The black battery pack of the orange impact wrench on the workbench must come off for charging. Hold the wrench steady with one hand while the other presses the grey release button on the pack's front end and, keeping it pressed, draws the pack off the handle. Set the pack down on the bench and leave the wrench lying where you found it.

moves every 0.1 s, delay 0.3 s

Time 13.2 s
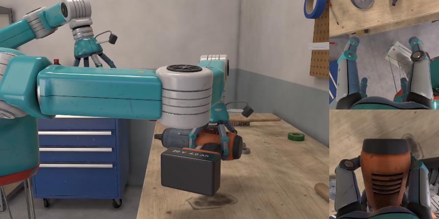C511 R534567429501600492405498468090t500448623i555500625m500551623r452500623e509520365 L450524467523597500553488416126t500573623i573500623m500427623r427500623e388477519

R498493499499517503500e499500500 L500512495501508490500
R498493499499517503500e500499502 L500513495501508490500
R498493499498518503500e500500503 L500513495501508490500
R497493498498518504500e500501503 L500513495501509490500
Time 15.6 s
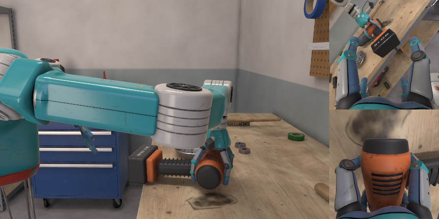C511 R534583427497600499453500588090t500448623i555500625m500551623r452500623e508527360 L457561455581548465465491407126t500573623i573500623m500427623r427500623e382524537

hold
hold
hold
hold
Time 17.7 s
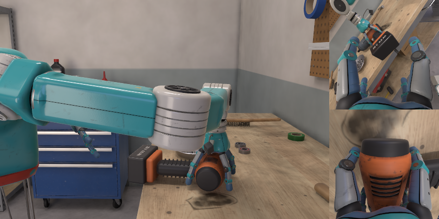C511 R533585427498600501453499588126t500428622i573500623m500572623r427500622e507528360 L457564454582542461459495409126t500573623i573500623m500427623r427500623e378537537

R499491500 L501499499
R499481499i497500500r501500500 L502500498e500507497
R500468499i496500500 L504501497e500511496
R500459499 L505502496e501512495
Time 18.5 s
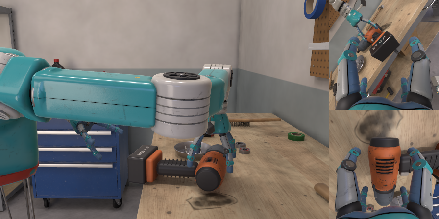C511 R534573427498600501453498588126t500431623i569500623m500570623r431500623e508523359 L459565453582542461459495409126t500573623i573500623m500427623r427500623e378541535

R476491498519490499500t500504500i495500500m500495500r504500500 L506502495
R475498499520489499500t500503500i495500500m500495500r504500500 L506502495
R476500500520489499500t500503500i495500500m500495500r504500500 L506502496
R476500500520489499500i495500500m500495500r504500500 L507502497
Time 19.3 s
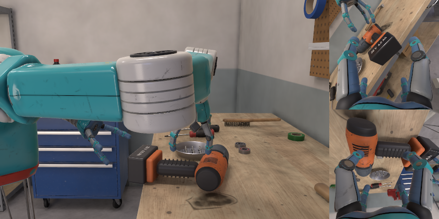C511 R518558428496589546433464564107t500438624i558500623m500559623r440500623e500514336 L465568450582542461459495409126t500573623i573500623m500427623r427500623e382545530

R480501500517491499500t500504500i495500500m500495500r505500500 L506502497
R485501501514493499500t500504500i495500500m500495500r505500500e492494492 L504502498
R491500501509496499500t500504500i495500500m500495500r505500500e495496495
Rt500504500i495500500m500495500r505500500e498499498 L500499499
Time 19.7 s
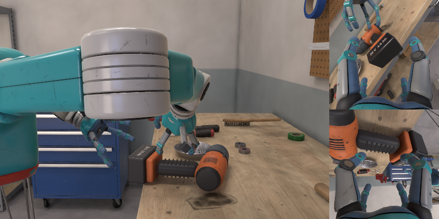C511 R508559429488574567424450542098t500442624i553500623m500554623r444500623e492509325 L468569448582542461459495409126t500573623i573500623m500427623r427500623e384546528

Rt500504500i495500500m500495500r505500500 L500498499
Rt500504500i495500500m500495500r505500500
Rt500504500i495500500m500495500r505500500
Rt500504500i495500500m500495500r505500500
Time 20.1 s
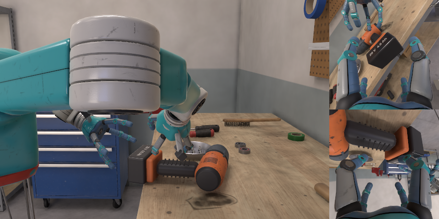C511 R504559429484564575421446530088t500447624i547500623m500548623r450500623e489507323 L469570448582542461459495409126t500573623i573500623m500427623r427500623e384546527

Rt500504500i495500500m500495500r505500500
Rt500504500i495500500m500495500r505500500 L500499500
Rt500504500i495500500m500495500r505500500
Rt500505500i495500500m500495500r505500500
Rt500505500i495500500m500495500r505500500
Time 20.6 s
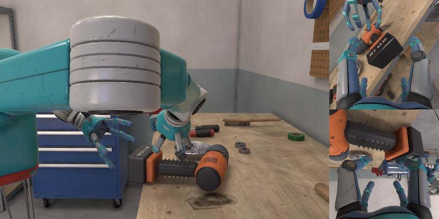C511 R504559429484564575421446530074t500453624i541500623m500541623r457500623e489507323 L469570448582542461459495409126t500573623i573500623m500427623r427500623e385546527

Rt500505500i495500500m500495500r505500500
Rt500506500i495500500m500495500r505500500
Rt500506500i495500500m500495500r505500500
Rt500506500i495500500m500495500r505500500
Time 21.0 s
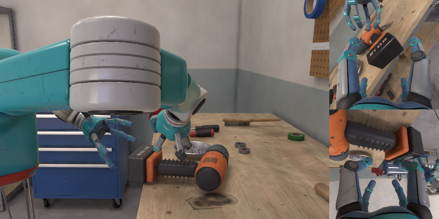C511 R504559429484564575421446530063t500459624i535500623m500535623r462500623e489507323 L469570448582542461459495409126t500573623i573500623m500427623r427500623e385546527

Rt500506500i495500500m500495500r505500500
Rt500506500i495500500m500495500r505500500
Rt500506500i495500500m500495500r505500500
Rt500506500i495500500m500495500r505500500
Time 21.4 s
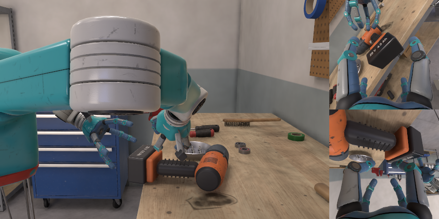C511 R504559429484564575421446530051t500466624i529500623m500530623r468500623e489507323 L469570448582542461459495409126t500573623i573500623m500427623r427500623e385546527

Rt500506500i495500500m500495500r505500500
Rt500506500i495500500m500495500r505500500
Rt500506500i495500500m500495500r506500500
Rt500506500i495500500m500495500r506500500
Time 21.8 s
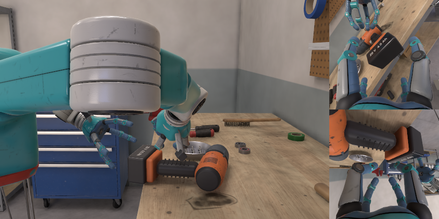C511 R504559429484564575421446530037t500474624i524500623m500524623r473500623e489507323 L469570448582542461459495409126t500573623i573500623m500427623r427500623e384546527

Rt500506500i495500500m500495500r506500500
Rt500506500i494500500m500495500r506500500
Rt500506500i494500500m500494500r506500500
Rt500506500i494500500m500494500r506500500
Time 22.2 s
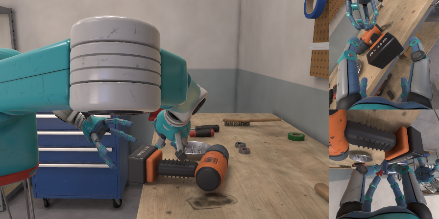C511 R504559429484564575421446530024t500481624i518500623m500519623r480500623e489507323 L469570448582542461459495409126t500573623i573500623m500427623r427500623e384546527

Rt500506500i494500500m500494500r506500500
Rt500506499i494500499m500494499r506500499
Rt500506499i494500499m500494499r507500499 L500499499
R499502500t500505499i494500499m500494499r506500499 L504502499
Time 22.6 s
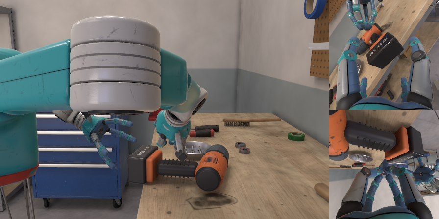C511 R504559429484564575421446530013t500488624i513500624m500513624r485500624e489507323 L469570448582542461459495409126t500573623i573500623m500427623r427500623e384546527

R499506500r506500499 L509506498
R499512500t500504498i494500497m500495498r505500498 L515510496
R499517500t500506497i491500495m500492496r508500496 L521513494
R500519500 L522513493e508513482
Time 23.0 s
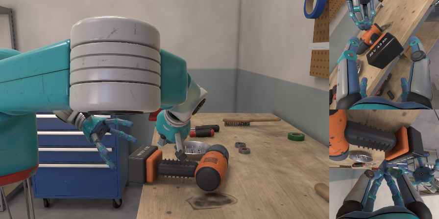C511 R504560429484564575421446530001t500493624i508500624m500508624r491500624e489508323 L470570448582542461459495409126t500573623i573500623m500427623r427500623e385546527

R500519500t500506497 L519512493e506514482
R499516500500499500500 L516509493
R499512499 L515507492
R500510499i492500496m500493496 L513506493
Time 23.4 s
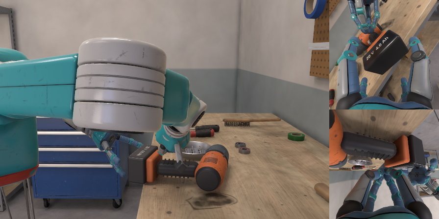C511 R504567429484564575421446530000t500494624i507500624m500507624r492500624e491513323 L479576446582542461459495409126t500573623i573500623m500427623r427500623e388550521

R499508499t500505497r507500496 L510504495
R499509499t500511494i485500491m500485491r515500491 L506502497500499500500
R500510499t500521485i471500477m500471477r529500477
R500511499t500529476i462500462m500462462r538500462 Lt500498501
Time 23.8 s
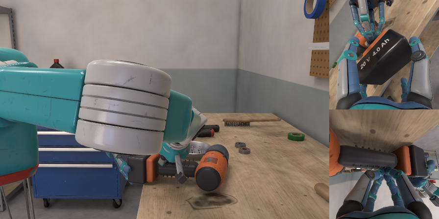C511 R504573430484564575421446529000t500494624i506500624m500507624r492500624e491518324 L485580442582542461459495409126t500573623i573500623m500427623r427500623e392552515

Li499500500m500501500r501500500
Ri463500463 Li495500500m500505500r505500500
Rr536500464 Li495500500m500505500r505500500
Lt500498501i495500500m500505500r505500500
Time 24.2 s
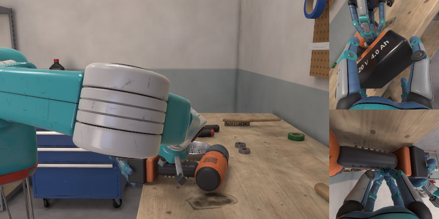C511 R504573430484564576421446528000t500496623i505500623m500505623r494500623e491519324 L486581442582542461459495409126t500574622i573500623m500427623r427500623e392552513

Li496500500m500504500r504500500
Li496500500m500504500r504500500
Li496500500m500499500r504500500
Li496500500m500499500r504500500
Li496500500r504500500
Li496500500r504500500
Li496500500r504500500
Li496500500r504500500
Li496500500r504500500
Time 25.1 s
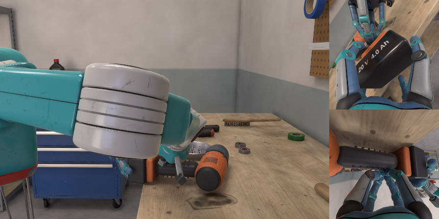C511 R504573430484564575421446529000t500496623i505500623m500505623r494500623e491519324 L486581442582542461459495409126t500575622i560500623m500433623r440500623e392552513

Li496500500r504500500
Li496500500r504500500
Li496500500r504500500
Li496500500r504500500
Li496500500r504500500
Li495500500r505500500
Li495500500r505500500
Li495500500r505500500
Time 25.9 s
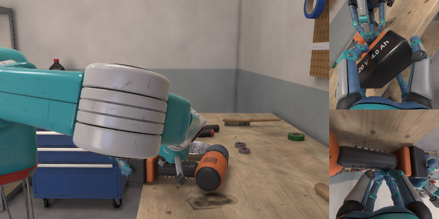C511 R504573430484564575421446529000t500496623i505500623m500505623r494500623e491519324 L486581442582542461459495409126t500575622i551500623m500433623r449500623e392552513

Li501500500r505500500
Li501500500r505500500
Lt500495502i498500500m500503501r502500500
Lt500481505i477500496m500524503r520500496
Lt500467506i461500489m500544500r536500488
Lt500460504i454500482m500554494r545500481
L503500502
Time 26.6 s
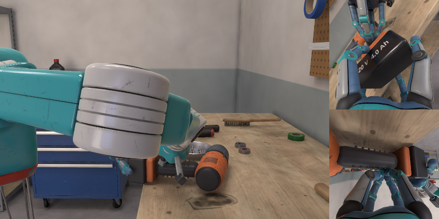C511 R504573430484564575421446529000t500496623i505500623m500505623r494500623e491519324 L486581441582542461459495409126t500575622i549500623m500433623r455500623e392552513

Lr544500480
Li455500483
hold
hold
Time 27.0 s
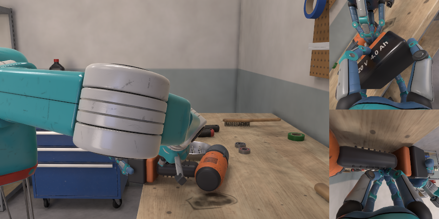C511 R504573430484564575421446529000t500496623i505500623m500505623r494500623e491519324 L486581441582541461459496409118t500569623i545500622m500437624r457500623e392553513

R500511499
R500512499 L503498502
L503496502
R500513499 L503494502
R500514499 L502491502
L502489502r544500481
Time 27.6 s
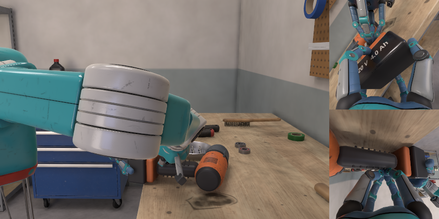C511 R504573430484563576421446528000t500496623i505500622m500505623r494500623e491519324 L486581441583541462460496409119t500570623i545500623m500437624r457500623e392553513

L502487501
L502484500
L501482500
L501481499
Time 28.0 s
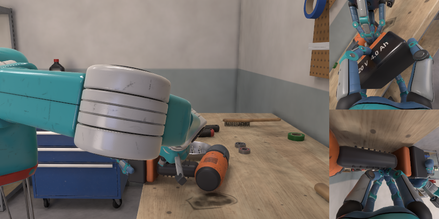C511 R504573430484563576421446528000t500496623i505500622m500505623r494500623e491519324 L486580442582542461459496409119t500569623i544500623m500437624r457500623e392553513

L501480499
L500479499
L500491499
hold
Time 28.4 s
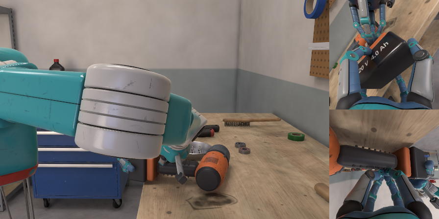C511 R504574430484564575421446529000t500496623i505500623m500505623r494500623e491519324 L487578442582542461459496409118t500569623i544500623m500437624r457500623e393551514

L501496500
hold
hold
hold
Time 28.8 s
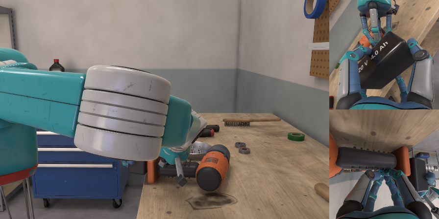C511 R504574430484564575421446529000t500496623i505500622m500505623r494500623e491519324 L487574442582542461460495409118t500569623i544500623m500437624r457500623e394548514

hold
L502499501
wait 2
L500498500
L497498503
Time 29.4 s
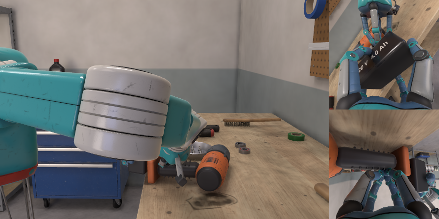C511 R504574430484564575421446529000t500496623i505500622m500505623r494500623e491519324 L487574442582542461460495409119t500569623i544500623m500437624r457500623e394548515

L493498508
L491498516
R499510499 L493499523
R499506499 L502499531
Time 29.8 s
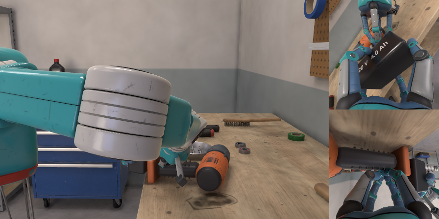C511 R504574430484564575421446529000t500496623i505500622m500505623r494500623e491519324 L486574443582542461460495409118t500569623i544500623m500437624r457500623e394548515

R499501499 L511499537e495481518
R498493498 L515498539e498476516
R498484498t500527478i464500465m500464465r536500465 L514498538
R499477499499501500500t500509493i480500485m500480485r519500485 L510497537500496499500
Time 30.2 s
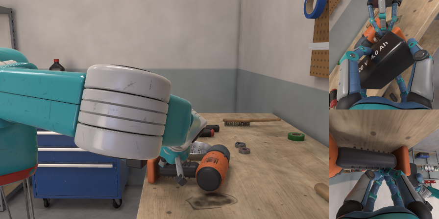C511 R504574430484564575421446529000t500496623i505500623m500505623r494500623e491519324 L485574454582542461460495409118t500569623i544500623m500437624r457500623e389547522

R501477500498502500500t500476505i516500504m500517504r482500504 L505498534500491499500
R507479500493504500500t500442502i558500502m500560502r441500502 L498500524500487500500
R512483499488506500500i557500502r442500502 L494501516501484500500
R515489499486507500500t500458495i548500496m500547496r453500496 L494504508501485499500
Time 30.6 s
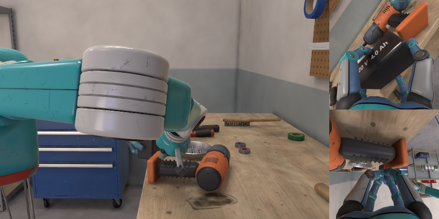C511 R504569429484565574421446530000t500495623i505500623m500505623r494500623e491514323 L490574469583542463462495408118t500569623i544500623m500437624r457500623e387539528

R517494499485508501500 L497508505500488498500e487549478
R517497499485509501500 L501509502500493499500e488546475
R517498499485509500500t500498499 L503510501e495527481
R517498499485509500500 L506504499e502509490
